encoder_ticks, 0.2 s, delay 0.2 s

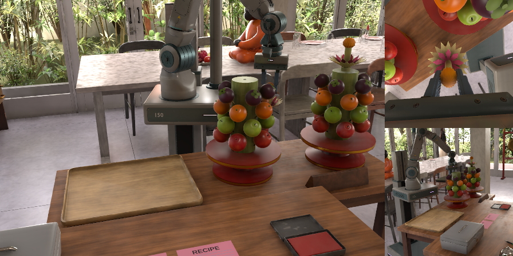R joints -56 12 7 123 0 46 74, 237 344 241, -4 0 -100, -21 -98 1, 29. Torso joints 513. Base. Camera 1507 182 590, -93 -8 -37, -8 100 -2
1414,2190,2125,3447,2052,2570,2890,29,513,0,0,2048

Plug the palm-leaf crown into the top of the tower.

1468,2089,2116,3364,2103,2794,2811,26,513,0,0,2048
